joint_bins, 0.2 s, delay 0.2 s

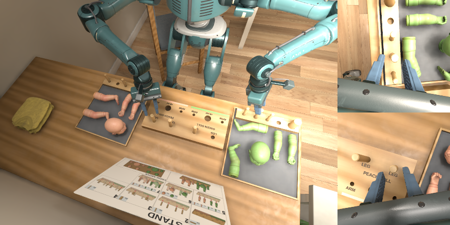R joints 91 26 -97 90 -103 65 -142, 561 -51 103, 35 18 -92, 49 -87 1, 36. L joints 109 65 -118 116 75 -90 125, 422 371 104, 10 36 -93, 97 -26 0, 36. Torso joints 326. Base. Camera 832 176 755, -39 -21 -90, -32 95 -8

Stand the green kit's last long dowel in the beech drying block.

128 128 128 128 128 128 128 83 124 128 127 126 125 132 128 83 128 128 128 128
